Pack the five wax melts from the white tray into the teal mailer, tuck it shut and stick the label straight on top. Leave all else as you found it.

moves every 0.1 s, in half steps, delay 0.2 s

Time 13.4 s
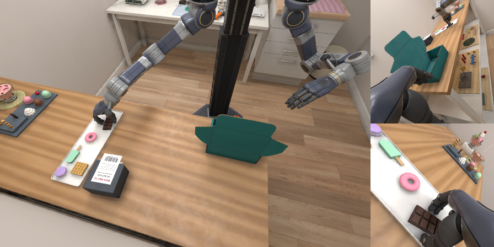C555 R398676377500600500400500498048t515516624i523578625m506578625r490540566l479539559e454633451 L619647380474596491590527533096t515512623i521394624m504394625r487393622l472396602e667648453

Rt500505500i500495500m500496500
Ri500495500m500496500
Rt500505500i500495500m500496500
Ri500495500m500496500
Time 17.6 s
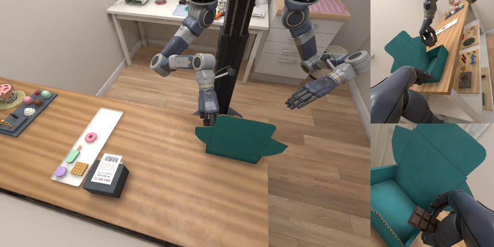C555 R529651356508599487508487401037t514519625i523571625m506571625r490541560l478540555e467638434 L619647380474596491590527533096t515512623i521394624m504394625r487393622l472396602e667648453

R594504465504500503500e559476420
R590506465504500503500e563476429
R574504473e554480447
R553502481500500500500
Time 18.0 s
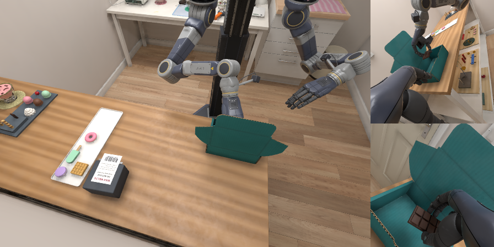C555 R550653348506599491509490401037t514519625i523571625m506571625r490541560l478540555e480633416 L619647380474596491590527533096t515512623i521394624m504394625r487393622l472396602e667648453

R527500491
hold
hold
hold
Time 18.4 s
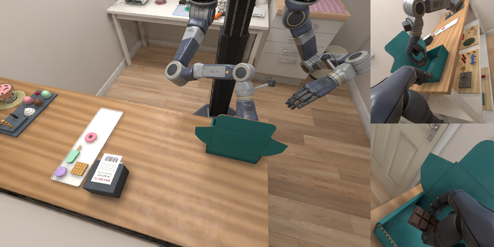C555 R557653346505599491509491401037t514519625i523571625m506571625r490541560l478540555e486631411 L619647380474596491590527533096t515512623i521394624m504394625r487393622l472396602e667648453

hold
R496500502
R495500503
hold
hold
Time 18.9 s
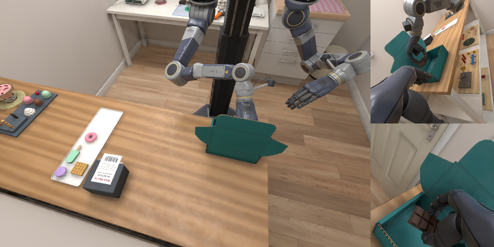C555 R557653346506599491509490401037t514519625i523571625m506571625r490541560l478540555e485631412 L619647380474596491590527533096t515512623i521394624m504394625r487393622l472396602e667648453

hold
R500522500506500504500
R500548500512500507500
R500564500512500507500
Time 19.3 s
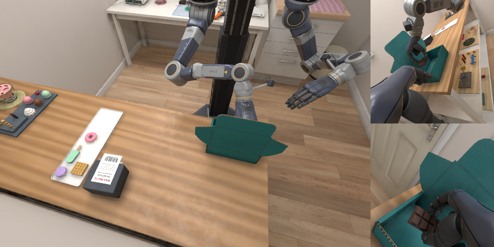C555 R557654346505599491509491401037t514519625i523571625m506571625r490541560l478540555e486631412 L619647380474596491590527533096t515512623i521394624m504394625r487393622l472396602e667648453

R500568500509500505500e509514505
R501562502505500502500
R499550503
R499540503
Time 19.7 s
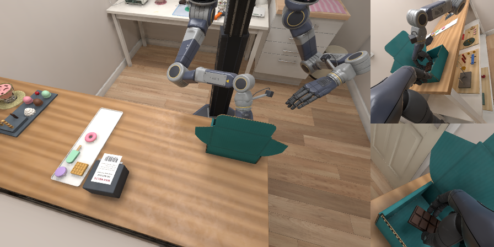C555 R557668345500600500509500400037t514519625i523571625m506571625r490541560l478540555e488635413 L619647380474596491590527533096t515512623i521394624m504394625r487393622l472396602e667648453

R496528502
R499514503
R499504503t502506499i500498500m500497499
hold
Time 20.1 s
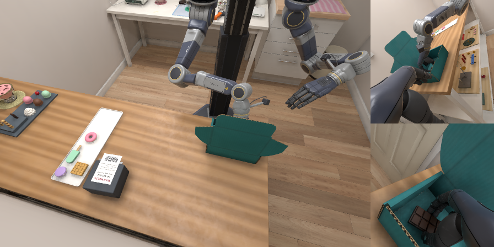C555 R557676346500600500509500400037t514519625i523571625m506571625r490541560l478540555e489637415 L619647380474596491590527533096t515512623i521394624m504394625r487393622l472396602e667648453

hold
R498496501t500502500i500499500m500499500
R498492501t499500500m500500501
R499484503t499498500i500501500m500502500
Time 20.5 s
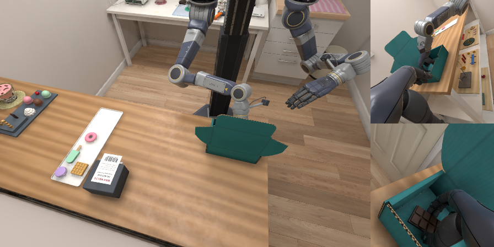C555 R557676346501600500509500400037t516520625i524572626m506571625r490541560l478540555e489637415 L619647380474596491590527533096t515512623i521394624m504394625r487393622l472396602e667648453

R499474503t499497500i500503500m500503500
R499450503t500496500i500504500m500504500e496476482
R497426504497500499500t500493500i500508500m500508500r500500501l500500501e494468478
R489410510491500495500t500486500i500515500m500516500r500500502l500500502e482474491
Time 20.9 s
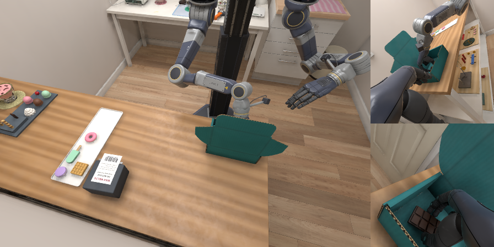C555 R557672346500600500509500400042t515517625i524574626m506574626r490541560l478540555e488635413 L619647380474596491590527533096t515512623i521394624m504394625r487393622l472396602e667648453

R474410519488500493500t500489500l500500503e468486507
R446434531488500493500r500500502l500500502e450504531
R420462537488500494500r500500502l500500502e437518557
R406484539493500495500e436524573
